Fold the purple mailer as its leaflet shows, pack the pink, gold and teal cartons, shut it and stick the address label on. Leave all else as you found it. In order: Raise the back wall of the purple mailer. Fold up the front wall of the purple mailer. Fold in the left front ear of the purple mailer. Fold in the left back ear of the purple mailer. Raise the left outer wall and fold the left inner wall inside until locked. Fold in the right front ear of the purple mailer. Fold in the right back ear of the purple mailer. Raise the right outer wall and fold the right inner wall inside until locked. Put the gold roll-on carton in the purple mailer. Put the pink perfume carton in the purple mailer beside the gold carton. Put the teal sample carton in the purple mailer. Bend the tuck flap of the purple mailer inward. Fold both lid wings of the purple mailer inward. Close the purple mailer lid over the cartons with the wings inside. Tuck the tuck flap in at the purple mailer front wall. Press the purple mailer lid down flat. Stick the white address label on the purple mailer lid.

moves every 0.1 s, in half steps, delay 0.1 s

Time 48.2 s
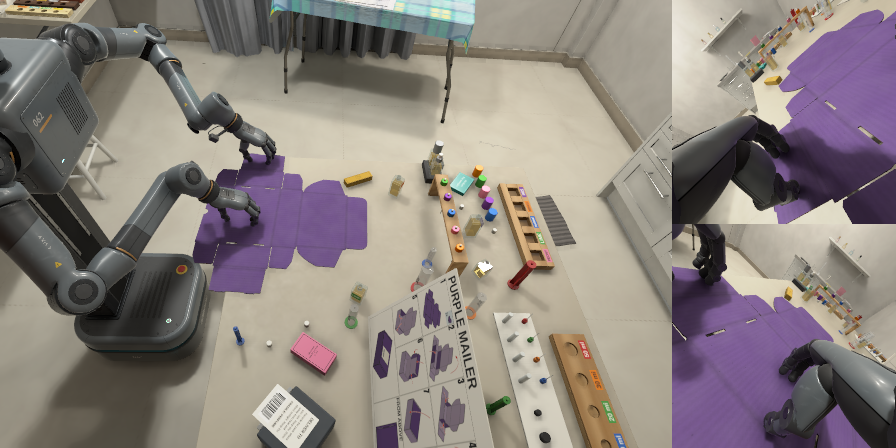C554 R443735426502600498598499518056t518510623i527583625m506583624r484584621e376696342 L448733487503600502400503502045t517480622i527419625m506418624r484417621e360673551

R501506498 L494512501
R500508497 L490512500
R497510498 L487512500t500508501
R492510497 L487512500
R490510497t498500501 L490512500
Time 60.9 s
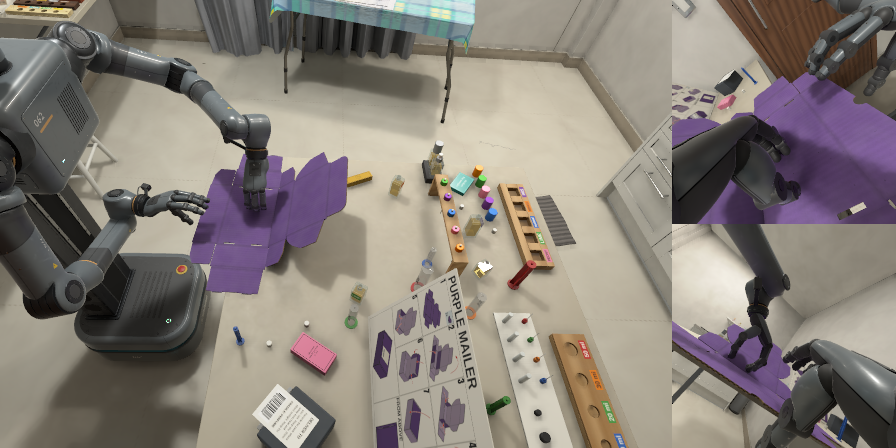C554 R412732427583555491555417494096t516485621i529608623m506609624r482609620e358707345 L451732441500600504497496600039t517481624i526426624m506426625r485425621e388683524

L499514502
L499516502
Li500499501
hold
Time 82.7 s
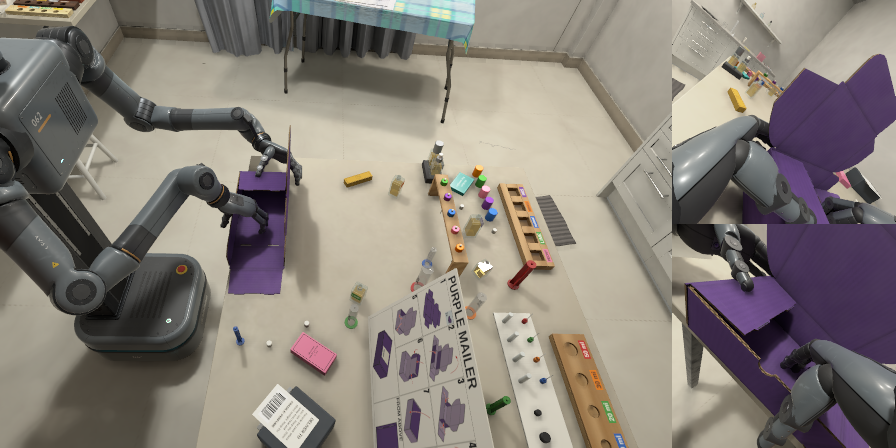C554 R447733419490599495598511519091t516492623i528596626m506603624r483596621e378694342 L470719456503516401400496497096t521512622i529398625m506395624r482394622e355711509

Lt496486503m500507500r500501500
L506510502501500498500t496488502i500505500
Lt496490502i500504500m500503500
Lt496490501i500504500m500503500
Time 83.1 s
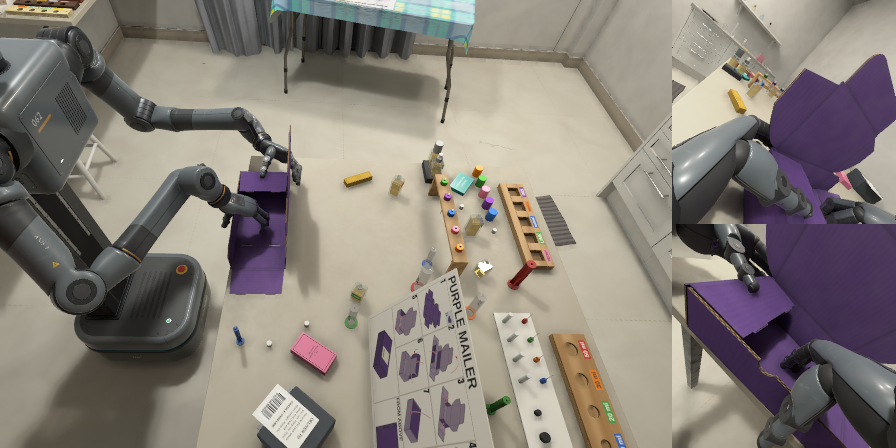C554 R447734419490599495598511519091t516492623i528596626m506603624r483596621e378694342 L470719456503516401400497497080t522501625i528407626m506403625r482395622e355711509

Lt496489501i500504500m500503500
Lt496489500i500504500m500503500r500501500
L504510501t496490500i500505500m500503500
L497512500t496490499i500505500m500503500
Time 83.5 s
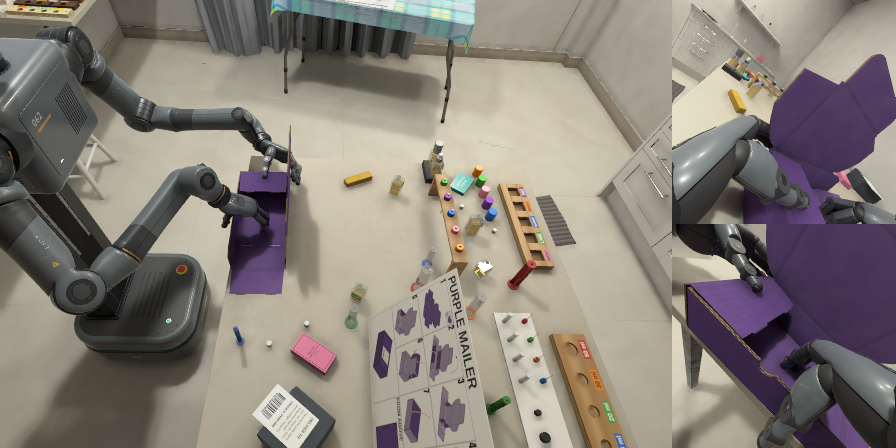C554 R447734419490599495598511519091t516492623i528596626m506603624r483596621e378694342 L470719456503516401400497496069t522494626i527411626m506406625r482395622e355711509

L492514501t496490499i500505500m500503500r500501500
Lt496496499i500503500
L502514501t495501499m500502500
Lt495504499m500502500r500499500
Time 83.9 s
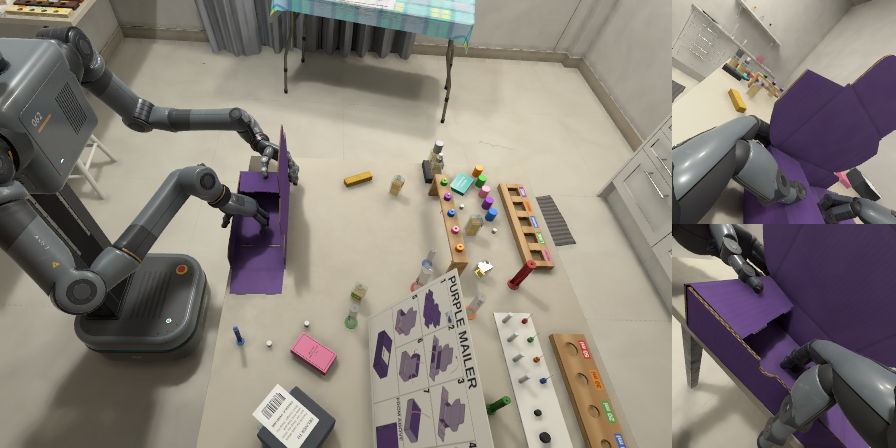C554 R447734419490599495598511519091t516492623i528596626m506603624r483596621e378694342 L469719456503516401400497496059t522486625i527412626m506409625r482397622e353712509

Lt495505499i500502499
Lt495505499m500502500
R501510496 Lt495506499r500499499
R495494496 Lt495507499i500501500r500499499
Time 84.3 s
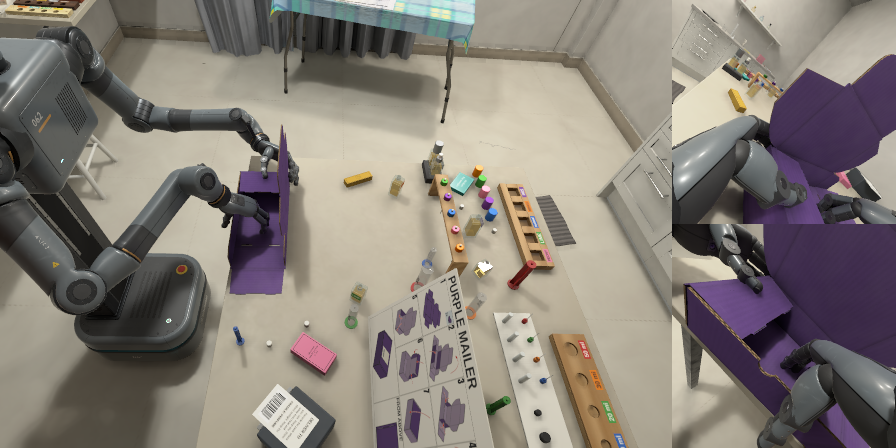C554 R447733419489599495598511519091t516492623i528596626m506603624r483596621e378694342 L469719456503516401400497496060t522487625i527412625m506410625r482396622e353712509

R493474500496502505500i500503499m500499501r500501500e513490500
R488452506498502496500t500499500m500498501r500505500e514488498 Lt494506499
R486452515498502486500t500502500i500499500m500498500 Lt494502500i500503500m500503500r500501500
R487470520498502479500t500507502i500496501m500497500r500499500
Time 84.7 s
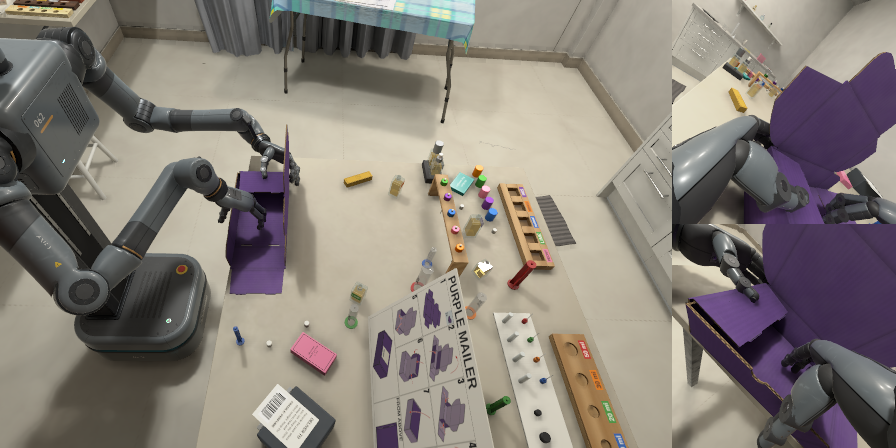C554 R445727420491599494598510517093t516492623i529601625m506602625r483599621e380693341 L469719456503516401400497496064t523492624i527412625m506411625r482395621e353712509

R491482526500504477500t500501500i500498500r500497500 Lm500502500
R491486528501504476500t500502500i500497500m500496500
R493488530500504473500i500498499m500495500r500496500 Lr500501500
R491488528499502472500i500497499m500495500r500496500
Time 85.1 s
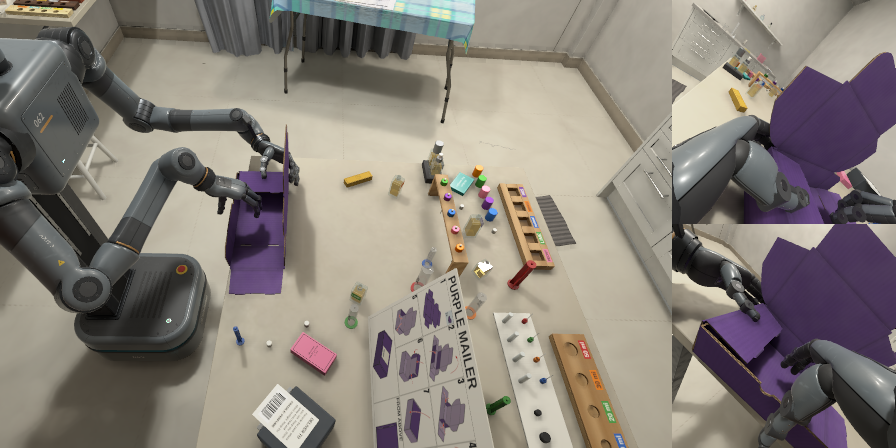C554 R444722425509599493599492515086t516495624i528597625m506598624r483597621e380694343 L469719456503516401400497496064t523493624i527413625m506412625r482396621e353712509

R492490534499502474500t500506499i500497499m500495500r500495500
R492492541500504477500t500508499i500495500m500495500r500495500 Lr500501500
R495494551497506480500t500510499i499494500m500495500r500495500
R495498564496508485500t500504500i499493500m500495500r500495500e525510564
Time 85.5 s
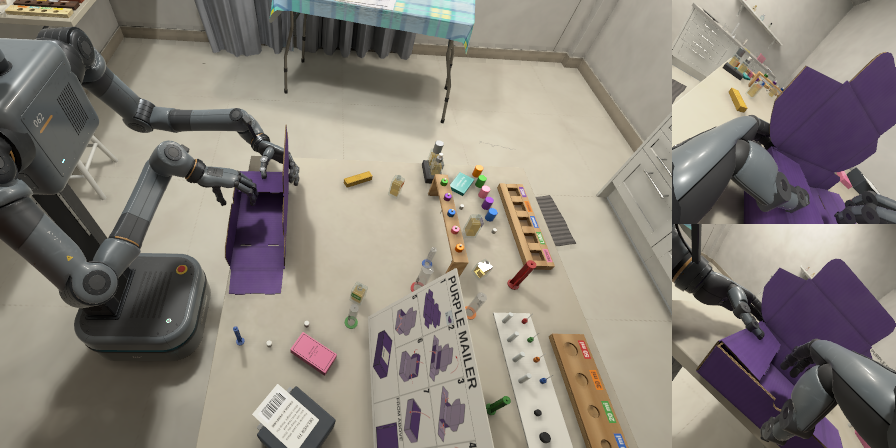C554 R443720433527596492596474512073t517502624i528592624m506592624r483591621e380697347 L469719456503516401400497496063t523493624i527413625m506412625r482397621e353712509

R498502556497508490500t500505500i499494500m500495500r500495500 Lr500501500
R502506531t500504500i500495500m500495500r500495500 Lt494501499
R504510515501502498500t500505500i499494500m500495500r500495500
R503514512504502498500t500505500i499495500m500495500r500495500 Lr500501500
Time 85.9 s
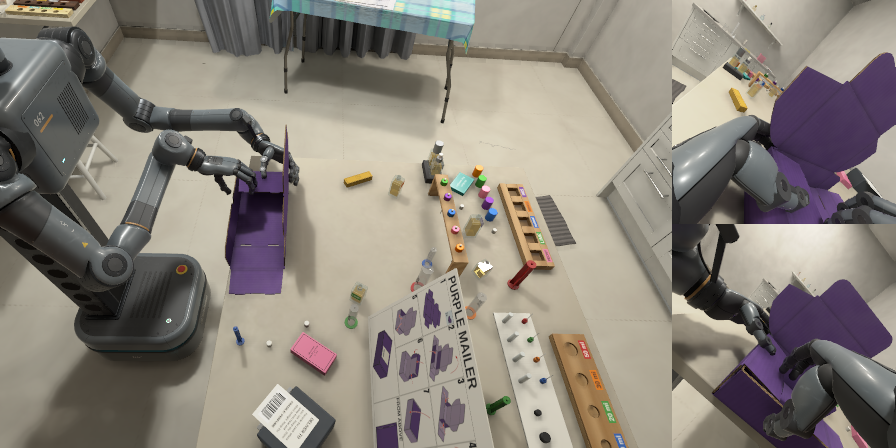C554 R443720442533594489594468508060t517508623i527585624m506586624r484585621e384699358 L469719456503516401400497496063t523492624i527413625m506412625r482398621e353712509

R506516512506502502500t500504500i499495500m500495500r500495500
R507516508510500507500t500504500i500495500m500495500r500495500
R509518502515500514500t500504500i500495500m500495500r500495500
R508518499520500520500t500504500i500495500m500495500r500495500
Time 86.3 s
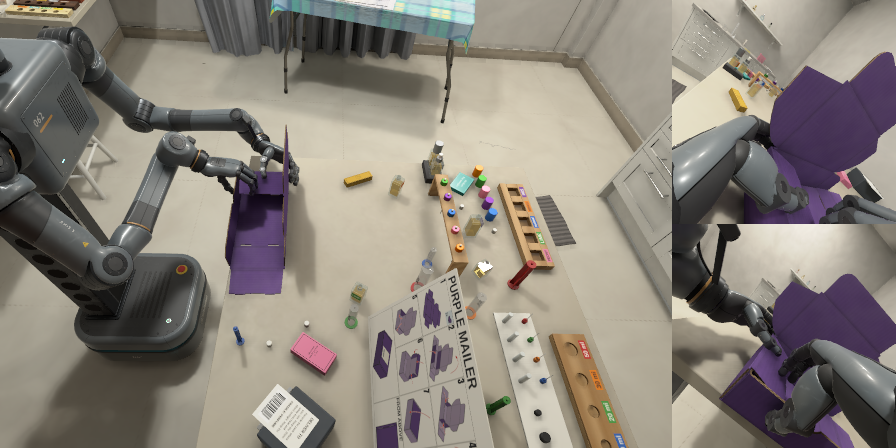C554 R444723444531595492595469506051t517513623i527580624m506581625r484580621e383700360 L469719456503516401400497496063t522492624i527413625m506412625r482398621e353712509

R508518499524500525500t500504500i500495500m500495500r500495500
R509520502524498528500t500501500i500498500m500499500
R509518502526496529500t501516498i499492499m500497499r500497500e489502484
R508518503529496529500t503531493i499484497m500493498e489502484
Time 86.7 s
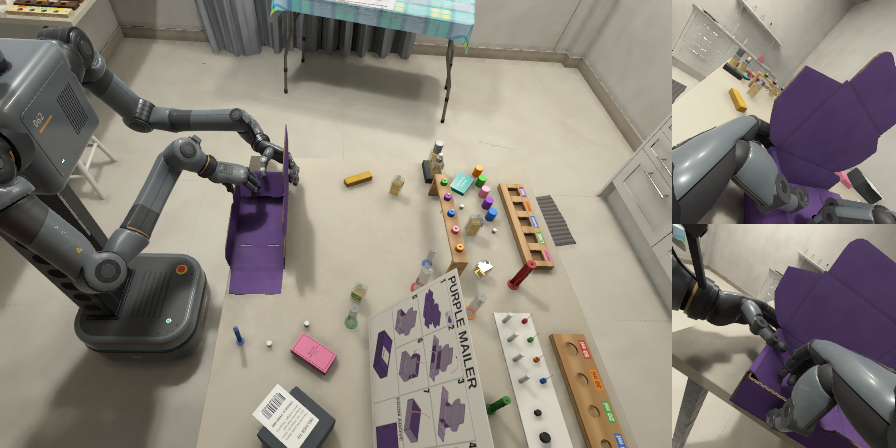C554 R445726445512599511599487502045t516515624i526576625m506575624r485574621e380702358 L469719456504516401400497496063t522492624i527413625m506412625r483398621e353712509

R508516503529496529500t504540488i498480495m500490497
R508518506530494527500t505534489
R512520507528494523500t504527491i499490498m500492499r500495500
R515522506523494520500t503515496i500499501m500496501r501492500
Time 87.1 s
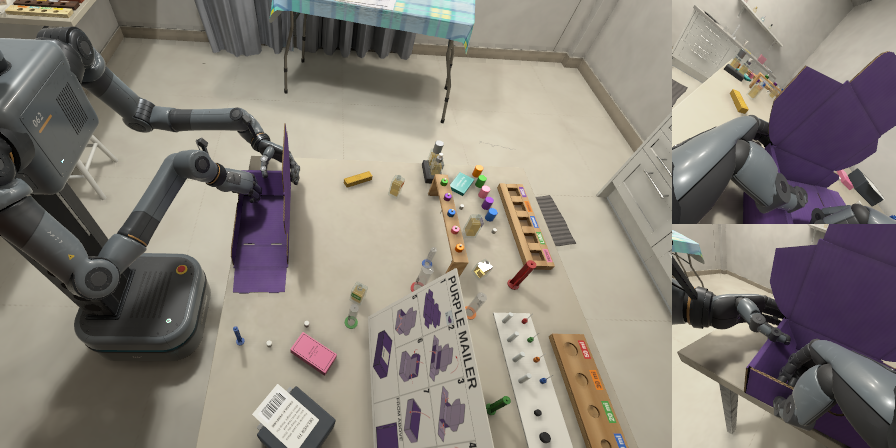C554 R444729447494595530600505505014t515532621i525558620m506567622r485572621e377702355 L469719457504517401400497495064t522491624i527411624m506410625r483399621e354712510

R514524505516494515500t502505500i500505503m500500502
R512522504t502501501i501509504m500503502
R512516501t501499501i501511504m500504501
Rt501499500
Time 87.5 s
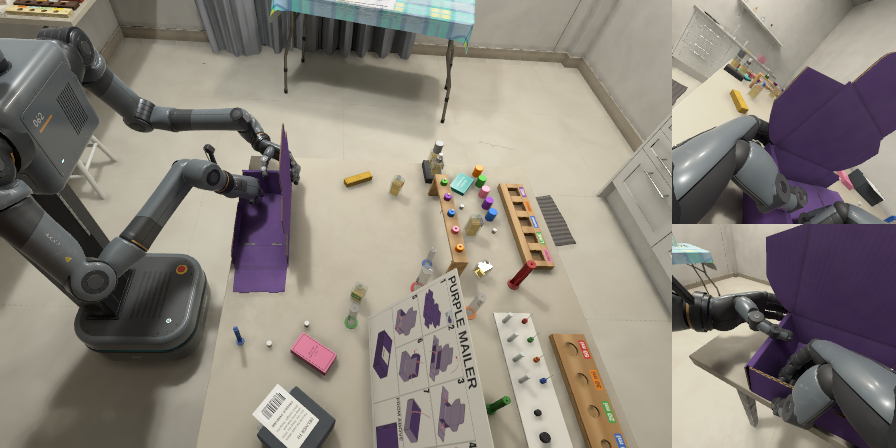C554 R445732448482589541598515510016t517529622i525558622m506565624r486563620e376703354 L470719457504516401400497495065t521491624i528410624m506409625r483399621e354712510

R503510500t500499500i501508501m500503500
Rt500499500i501506501
Rt500498500i501506501 Lr500501500
Rt500498500 L497506498t495503500i500503500m500504500r500502500
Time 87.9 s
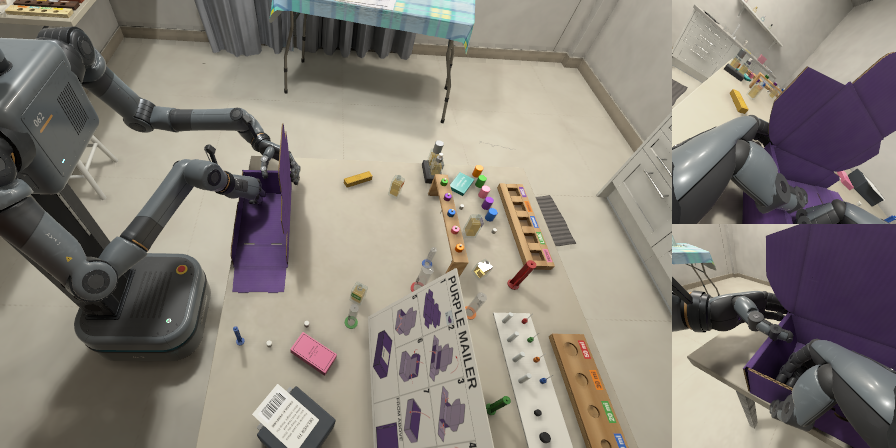C554 R445732448483590541598514510024t517526623i525564623m506568624r486561619e376703354 L470719457504516401400497495065t521491624i527410624m506409625r483399621e353712509

Rt500501500i500502501m500498501r500501502 L499498502r501507501
Rt500501501 L500490520501500498500t496508500i500497500m500498500r501506500
L502482544501498498500t497509500i501494501m500495500r500504500
Rt500501500 L502484574500496500500t498509500i501493501
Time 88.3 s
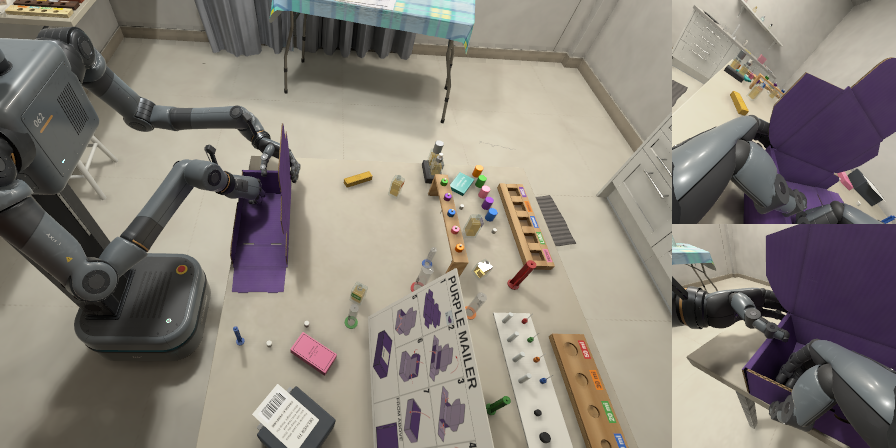C554 R446732448483590541598514510026t517524624i525565624m506567625r486559620e376703354 L470718459504517402400497495071t518496624i528410624m506409625r483405621e353712510

L500496600500494500500t499502500i500499500m500499500r500502500
R500508500500500503500m500501500 L492506604504498495500t499500500i500501500m500500499r500501500
L481506593509506492500t500501500i500499500m500501500
L462502571520516483500t500498500i500502500m500502500r500501500
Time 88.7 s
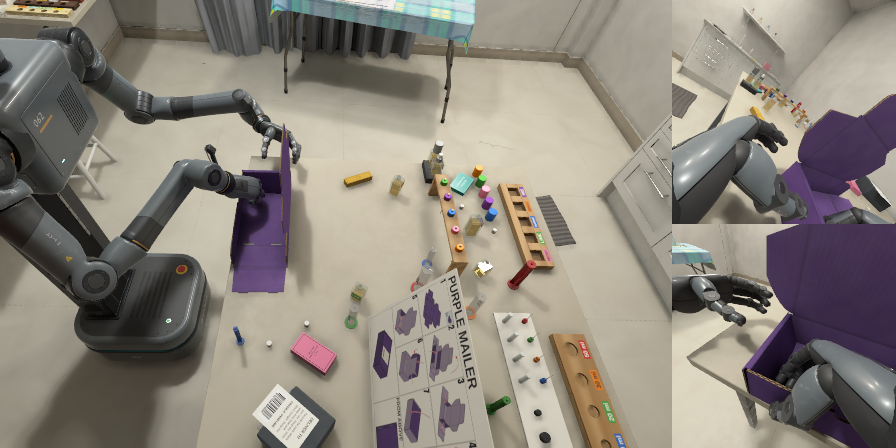C554 R446732448483589541598515510026t517524624i525565624m506567625r486559620e376703354 L468717479506519402400499493078t517501624i528406625m506406624r483406621e352710517

Rt500501500 L442494544530524473500t500491501i500505500m500503500r500503500
L439488522538530466500t500499500i500501500
L449486512542532464500t500498499i500503499m500503500r500503500
L468486499542534464500t500500499i500503499m500503500r500503500
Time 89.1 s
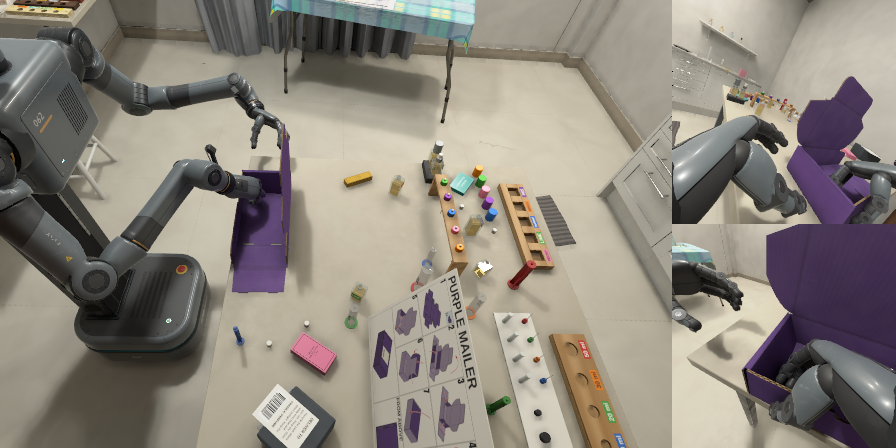C554 R446732448483589541598515510026t517524624i525566624m506567625r486559620e376703354 L456716488496541409403520513072t517497624i528408625m506409624r483409621e347707524

L491488486542534464500m500503500
L504490478542532464500t500497500i500503500r500503500
L507490478542532464500t500488500i499507501m500504500r500503500
L504490478542532464500t500497500i500503500m500503500
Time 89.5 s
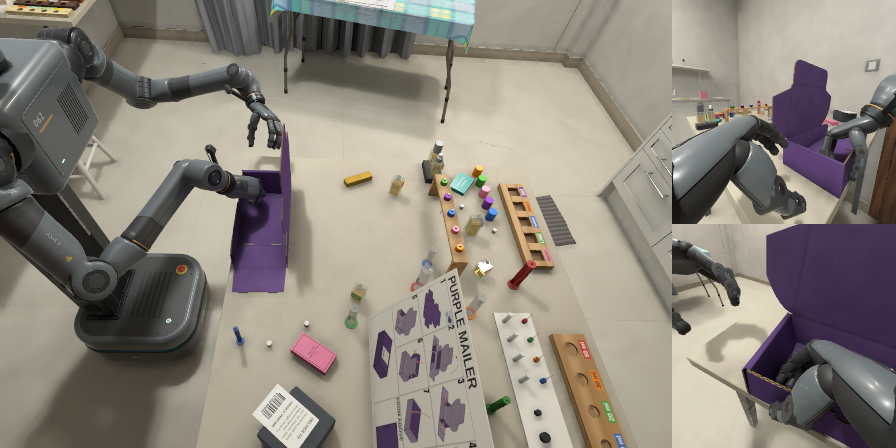C554 R446732448483589541598515510026t517524624i525565624m506567625r486559620e376703354 L454715486492569428418536544067t517496624i527413624m506412624r484412621e351703528

L504490478540532463500t500493500i500506500m500503500r500503500
L502490477540532463500t501488499i499508500m500506500
L502490477542532464500t500501500i500501500m500501500r500501500
L502492477542530464500t500503500i500498500m500501500r500502500
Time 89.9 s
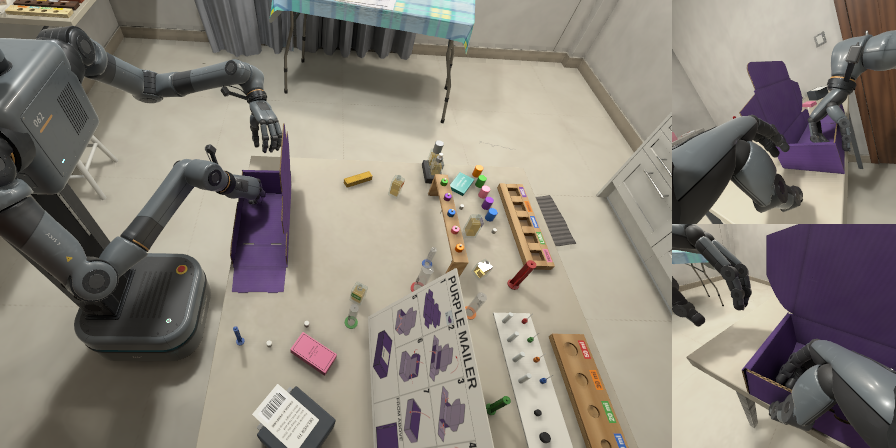C554 R446732448483589541598515510026t517524624i525565624m506567625r486559620e376703354 L455713482500589454443538573049t517484623i526421625m506417624r484415621e356700531

L502494477540530463500t500504500i500498500m500502500r500504500
L501494478542532464500t500501500i500499500m500502500r500503500
L501494478542532464500i500501500m500501500r500501500
L501494476542530464500t500498500i500501500r500502500
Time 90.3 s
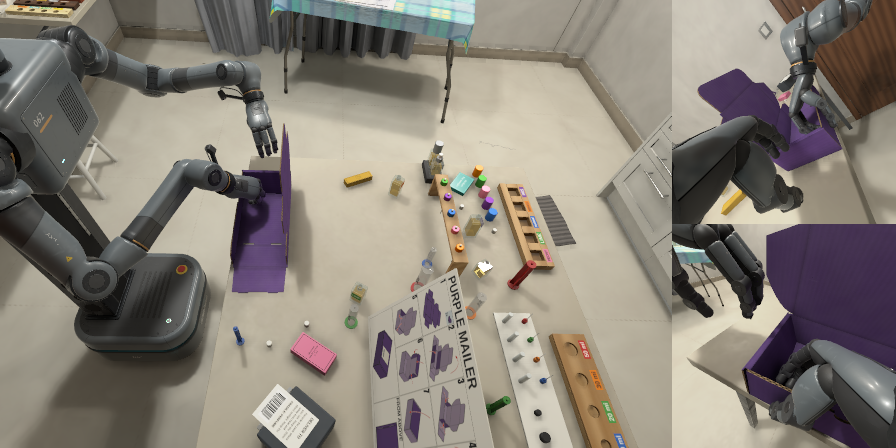C554 R446732448483589541598515510026t517524624i525565624m506567625r486559620e376703354 L455712478517596479468526591053t517488623i527419625m506418624r484418621e360696534

L500496473539530464500t500492500i500505500m500502500r500501500
L508498459530524477500t500499500i500500501m500501500
L518502436518516493500i500499500
L530516433500510510500t500506500i500496500m500498500r500498500
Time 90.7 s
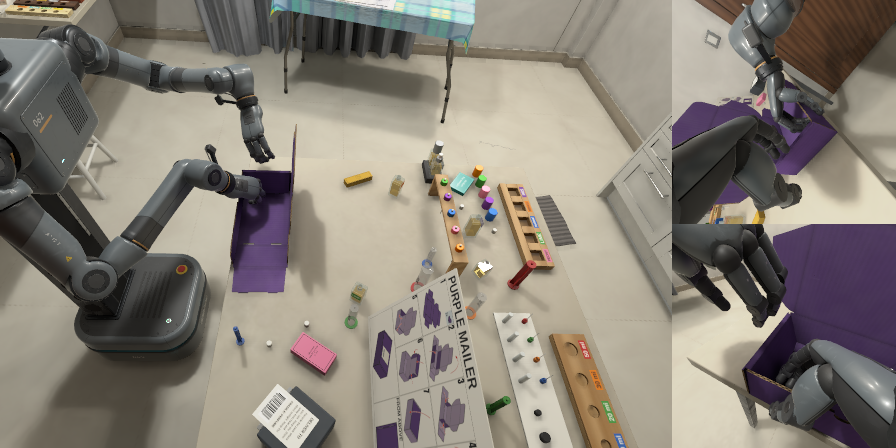C554 R446732448483590541598515510026t517524624i525566624m506567625r486559620e376703354 L457711471538592500493502600048t517485624i527420625m506419624r484419621e364693535

L538532446481508526500t500502500i500500499m500500501r500501500
L535538466470506530500t500504500i500497500m500497500r500497500
L526534485471506526500
L515522496481504516500t500502500
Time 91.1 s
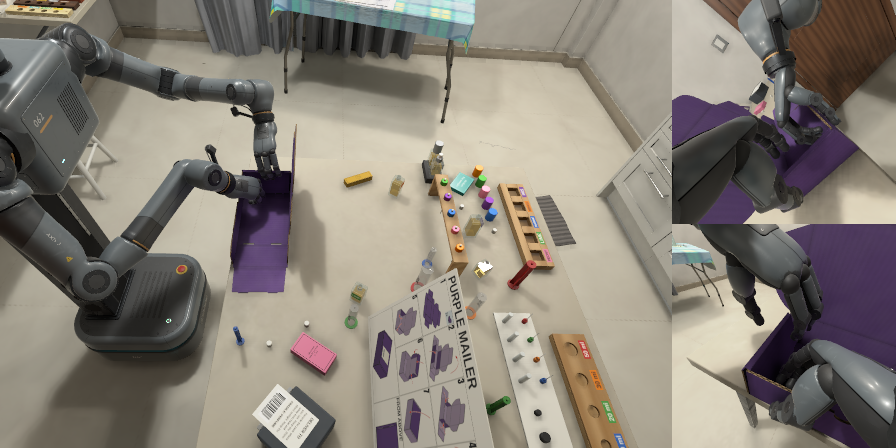C554 R446732448483589541598515510026t517524624i525565624m506567625r486559620e376703354 L463717460521597486498515599055t517489624i527418625m506417625r484418621e376692526

L506510499492502507500
hold
hold
hold
Lt500499500r500501500
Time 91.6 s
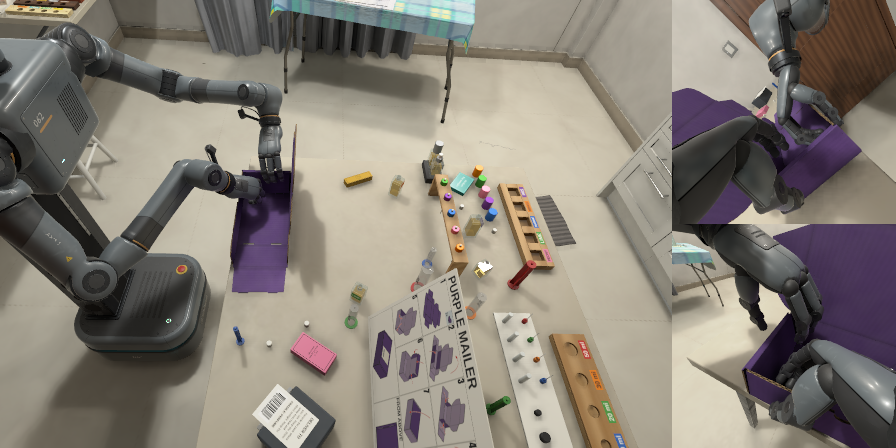C554 R446732448483589541598515510026t517524624i525565624m506567625r486559620e376703354 L464719459516597480499520598057t517490624i527416625m506416625r484416621e378693524

L501506498504498501500t500497500i500501500m500501500r500502500
L502514497513498502500t500490500i500505500m500503500r501506500
L506522495522498504500t500495500m500505500r500504500
L506528495528498503500t500496500i500505500m500505500r500505500
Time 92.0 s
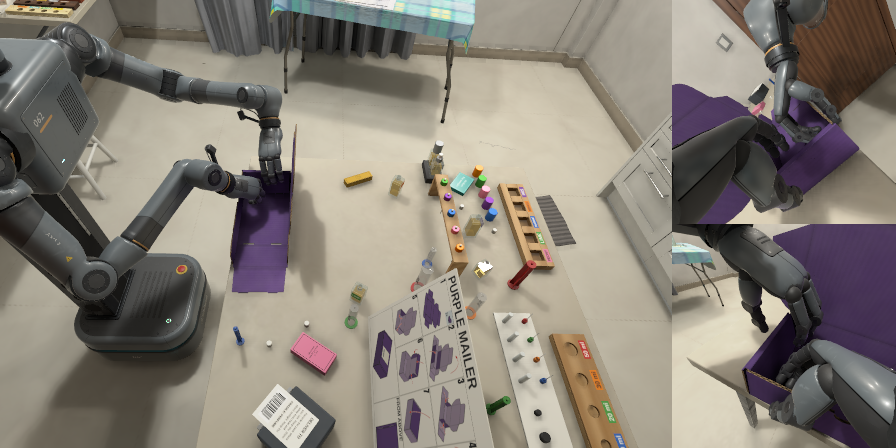C554 R446732448483589541598515510026t517524624i525565624m506567625r486559620e376703354 L464721459515598487498514599050t517485624i527419625m506418625r484419621e379692523

L505532494528496503500t500498500i500505500m500505500r500504500
L504534495523496502500t500497500i499505500m500505500r500505500
L503532500t500497500i499505500m500505500r500505500
L500528503500500500500t500496500i499506500m500505500r500505500
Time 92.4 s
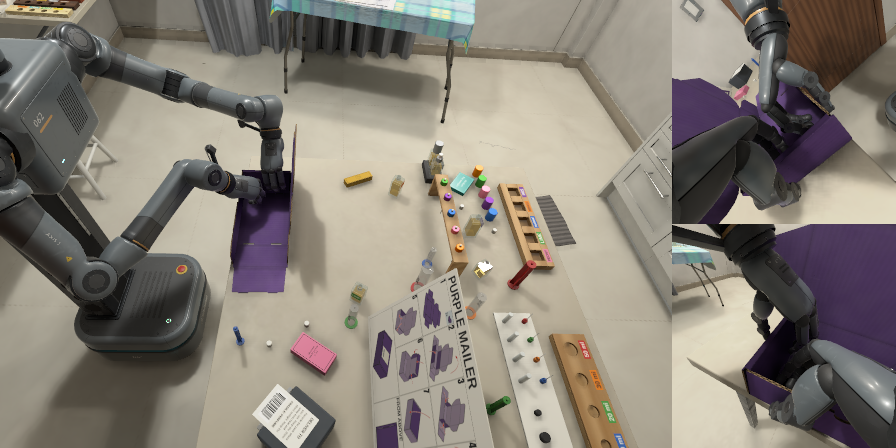C554 R446732448483589541598515510026t517524624i525565624m506567625r486559620e376703354 L465728458513599505495496600041t517482624i526425625m506424625r485425621e383690521

L501516506492502501500t500496500i499506500m500505500r500505500
L501506508487502500500t500494500i500501500m500505500r500505500
Ri500501500 L500500510486502499500t500496500m500505500r500505500
L500498510486502499500t500494500m500500499r500505500
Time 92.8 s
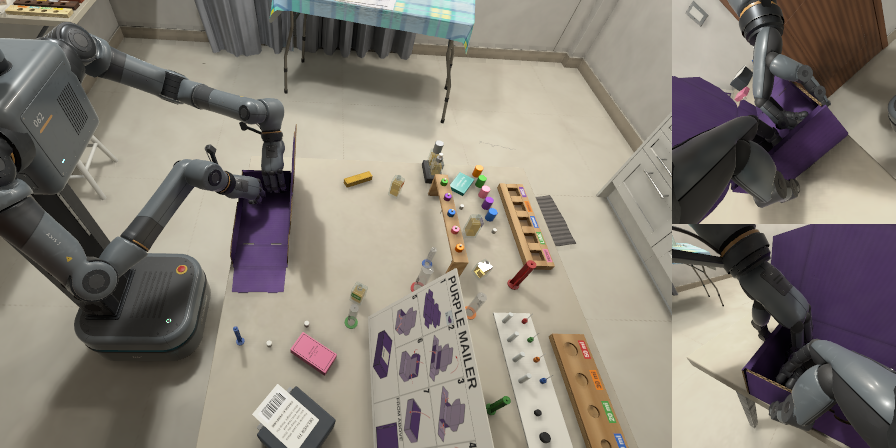C554 R446732448483589541598515510027t517524624i525567624m506567625r486559620e376703354 L465731459513599498496502600032t517477624i526428625m506429625r485430621e382692521

L502496511484502498500m500500499r500500499
L500496513483502500500t500493500r500499500
L500496513483502500500t500490500
L500496513483502500500t500494498i499507499m500503500r500501500
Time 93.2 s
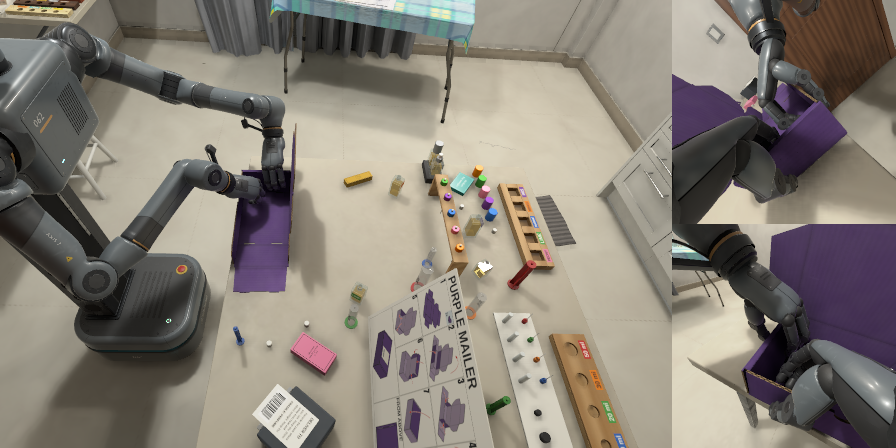C554 R446732448482589541598515510027t517524624i525567624m506567625r486559620e376703354 L465730460513598486498514599027t517471624i526426625m506428624r485430621e379693522

L500498513486502499500t502485494i499514497m500507499r500504499
L500498510488500499500t503475487i498521494m500511497r500506498
Lt504471485i498523493m500511496r500506498
L502498504497500500500t504470485i498524492m500512496
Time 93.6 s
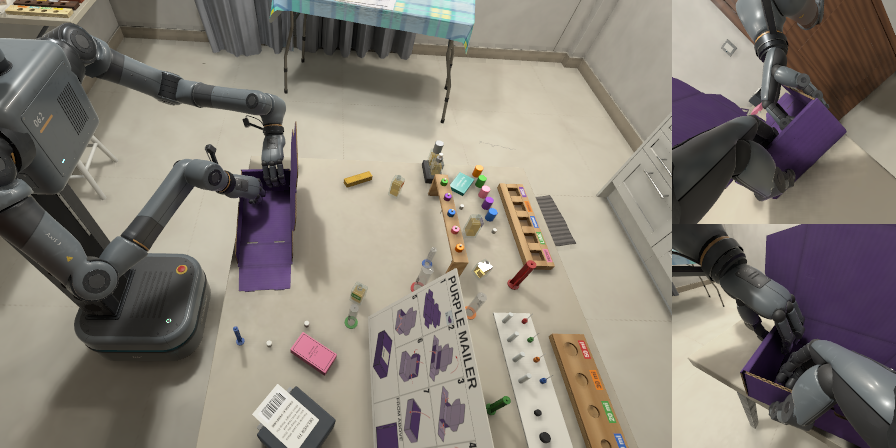C554 R446732449482589541598515510027t517524624i525567624m506567625r486559620e376703354 L465730462514596477499524597017t517463621i526429625m506430624r486432621e377694523

Lt504472486
Lt504472486i498523493m500511497
L503496500t504471485r500503500
hold
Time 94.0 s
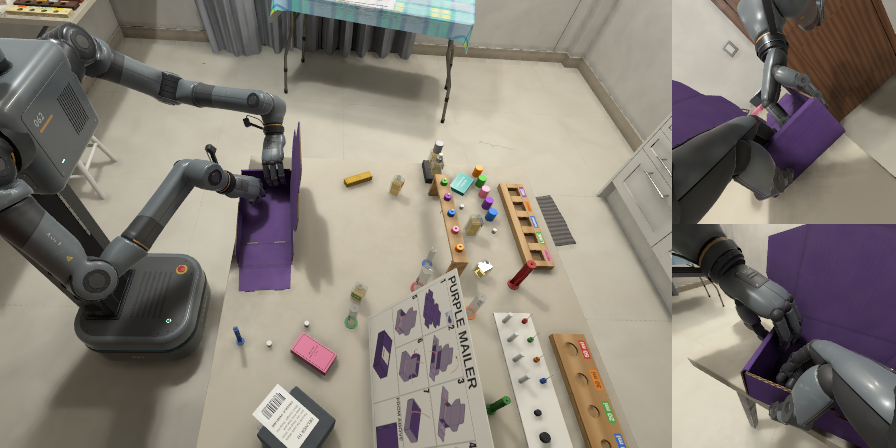C554 R446732449483589541598514510027t517524624i525567624m506567625r486560620e376703354 L465730462513596476499524597010t517461621i525434624m506435623r486435620e377694523

Lt505471485i498519494m500508498r500502500
L500498500493500500500m500508498r500503500
L500498503484500498500
L500498503486500499500t506471484i499518493m500508497r500503499
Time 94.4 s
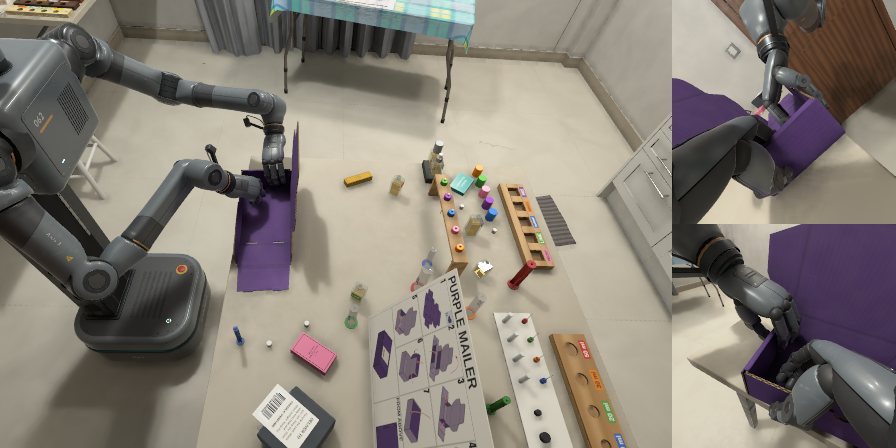C554 R446732448483589541598514510027t517524624i525567624m506567625r486560620e376703354 L465730462514595473499528596004t516459621i525438624m506438623r486437620e377694522

L502498501493500500500
hold
hold
R500504500t500501500r500503501
R502498501499498502500i500501500m500501500r500506501 L500498500500500500500
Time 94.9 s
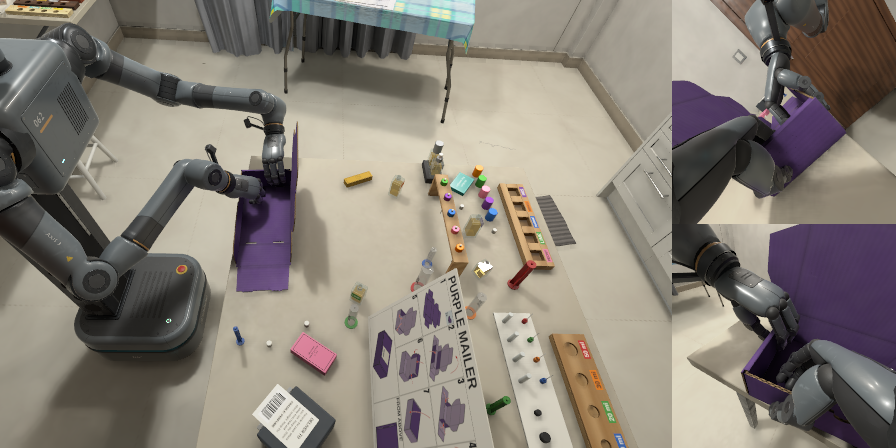C554 R446732448483589541598514510027t517524624i525567624m506567625r486560620e376703354 L465730462514594469499532595004t516458621i525438624m506438623r486437620e376695522

R504482501500496500500t500495500i501507500m500507500r499513501 L501498498507498500500
R507460498500496500500t500499500i500503500m500503500r499506500 L501502496516496502500t506474488i499517494
R506434489502496501500t500496500i500505500m500505500r499509500 L499506492530494503500t505479490i499515495m500507498
R505418476503500500500t500499500i500501500m500501500r500504500 L499506492538494503500t504485494i499510497m500505499r500502500
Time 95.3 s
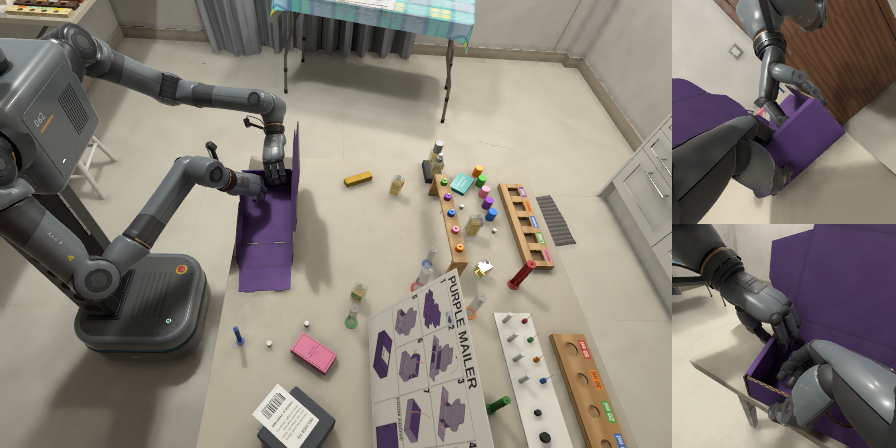C554 R447730448482590540598515512033t517522624i526571624m506571625r486568621e378701354 L466730462514595473498528596003t516458621i525438624m506438623r486437620e377695523

R506428452508506499500t500497500i500503500m500503500r499506500e497484463 L499504492534494501500t501494498i500503499m500502500r500501500
R509452427516512499500t500499500i500501500r500503500 L499506494528494499500t500499499i500500499m500500499r500499500
R512474404521516498500t500496500i500504500m500504500r500505500 L500502497516496495500t500499499i500499500m500499500
R512488390524520498500t500498500i500502500m500502500r500502500 L499498502506500492500t500498499i500501500
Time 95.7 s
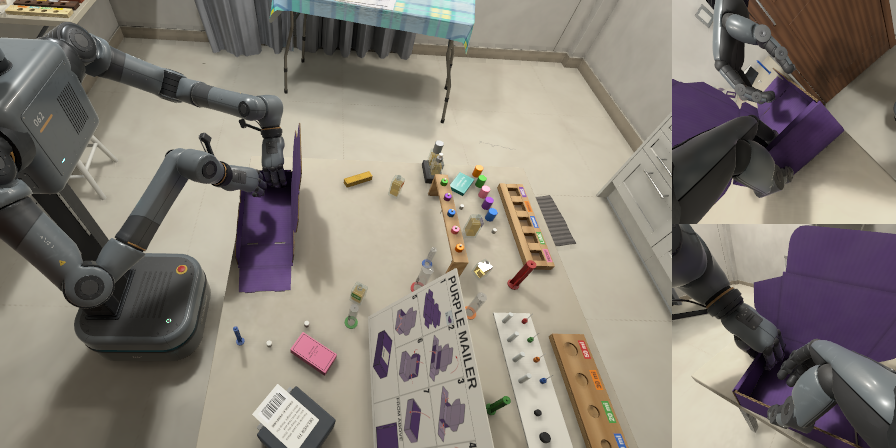C554 R448714439484587547599514509038t517519624i526574624m506574625r485574621e377699347 L465730462514599500493501600006t516460622i525438624m506438624r486437620e380692523

R513494385525522496500t500494500i500505500m500505500r500505500 L498496503499500492500t500498499i500500501r500499500
R512494384525522496500t500498500i500502500m500501500r500501500 L499494502499500492500t500501499i500497500m500497500r500496500
R508498386527522498500t500495500i500505500m500505500r500505500 L499494502500500487500t500510500i501493500m500493500r499494501
R505506386528522496500t500499500i500502500m500502500r500502500 L499496502502500481500t501510501i500495500m500495500r500498501
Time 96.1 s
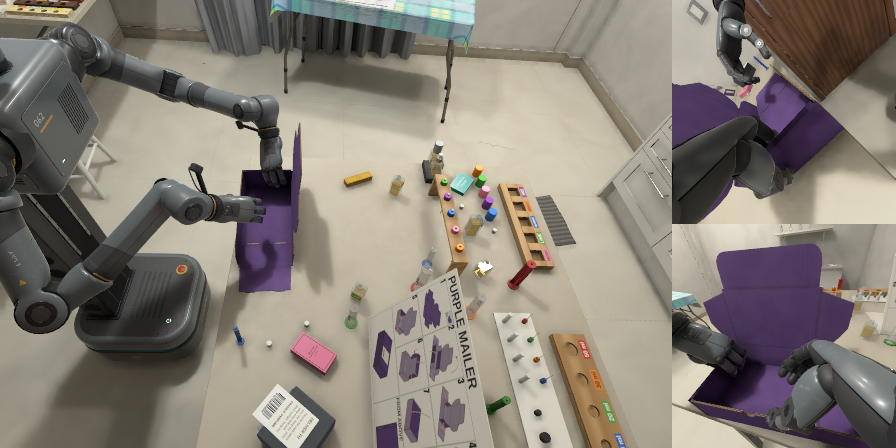C554 R451711415495577564599511496047t516515624i526578624m506578625r485578621e359700334 L465729462520598502493500600008t516461621i525436624m506436624r486436620e378692524

R498514386531522495500t500496500i500504500m500504500r500504500 L497498500503500470500t501513502i501494500m500494500r500496501
R492520387531524495500t500498500i500501500m500501500r500501500 L497496498504500461500m500497501
R490522390531524495500t500497500i500502500m500502500r500502500 L496496499503502455500t500507501i500498500r500497500
R489522394531522495500 L497496500503502455500t500505501i500499501m500499501r500497500
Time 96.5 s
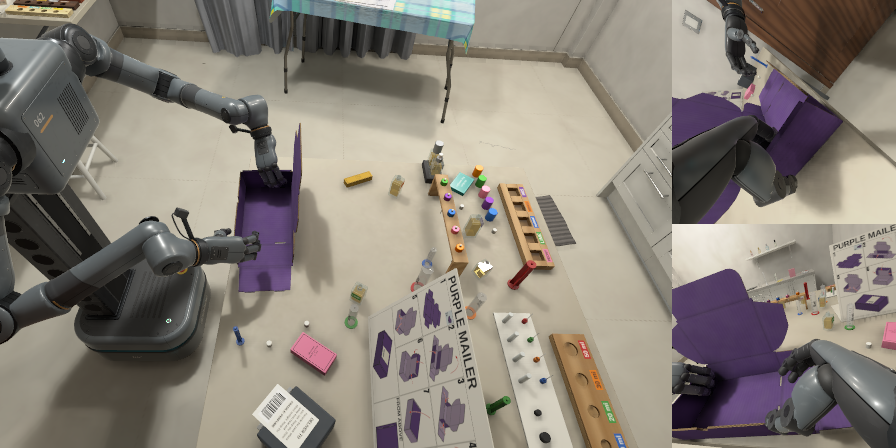C554 R451713390509560579598510481053t516512624i527582624m506582625r484582621e338699328 L466728462540591503492500600028t517474623i526429624m506429624r485430621e371695527

R492518417524518498500 L500498500503500455500
R496514445516512499500r500501500 L501498498504500458500t500503500i500499500m500499500r500498500
R498508473508506499500 L498498499503500465500
L500498500502500474500t500501500
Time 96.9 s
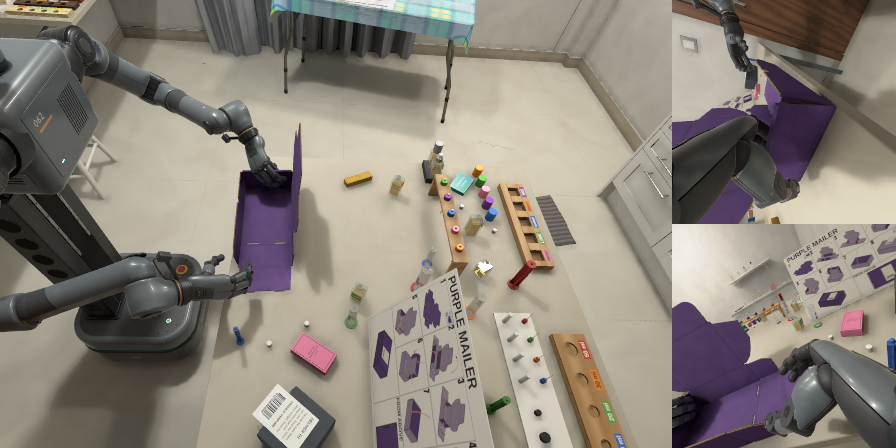C554 R450716372522545587595512470055t516511624i527582624m506583625r484583621e326697327 L467727462568573505493500600034t517478624i526428625m506428625r485428621e359700529

L500506500501502486500
L500512500
L500520500501500496500
L500526500e487514488
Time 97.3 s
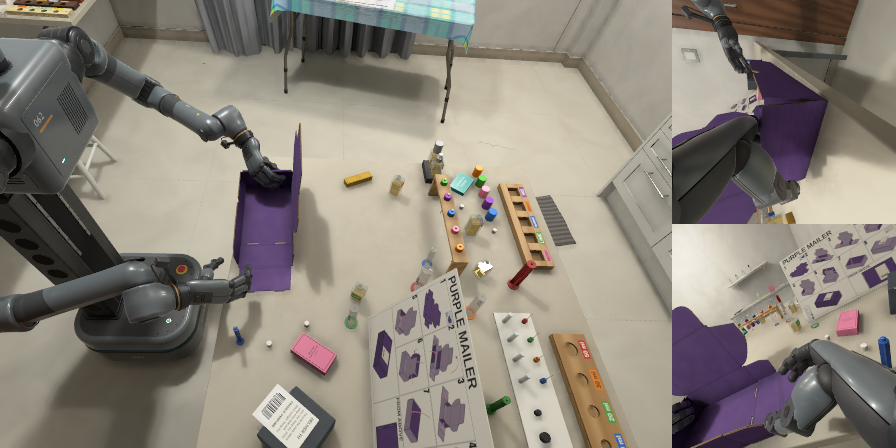C554 R449717371523544587594512469055t516511624i527582624m506583625r484583621e325697327 L467727462576564505493500600035t516479623i526428624m506427625r485427621e355702528

L499524502501500496500
L499526502
hold
hold
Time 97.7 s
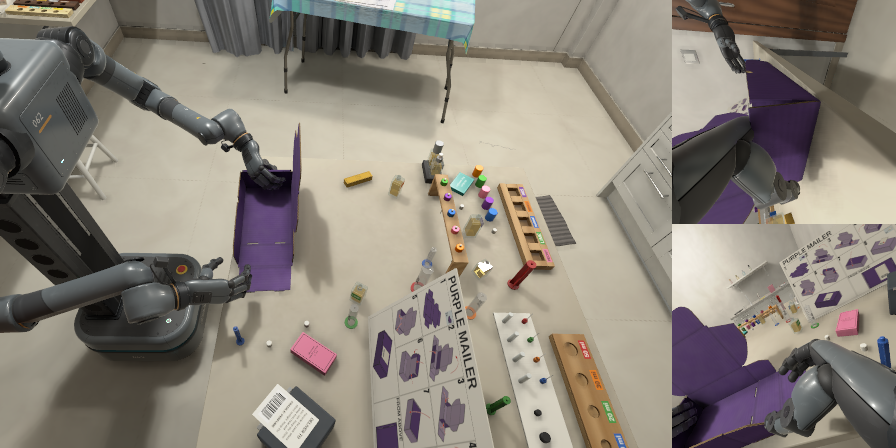C554 R449716371523544587594512469055t516511624i527582624m506583625r484583621e326697327 L467729461578563505493501600035t517479623i526428624m506427625r485427621e354704527

hold
hold
hold
L502526504
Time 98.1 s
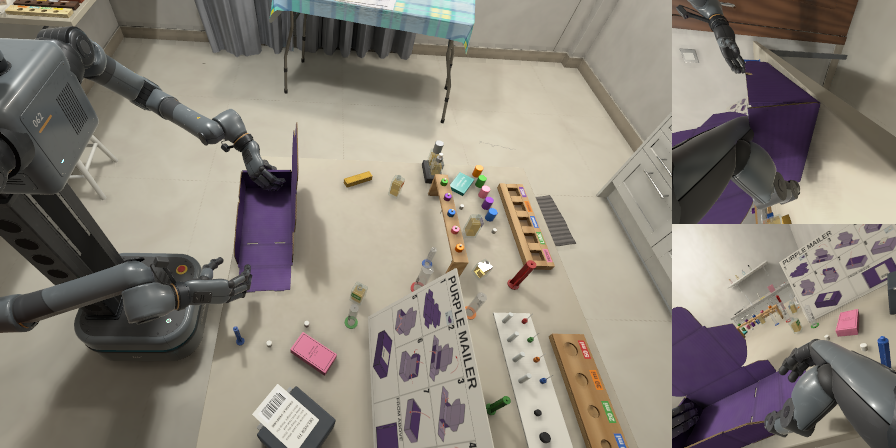C554 R449717371523544587594512469055t516511624i527582624m506583625r484583621e326697327 L467730461577564505493501600035t517479623i526428624m506427625r485427621e354703527

L502532504
L501532506
hold
L502520507
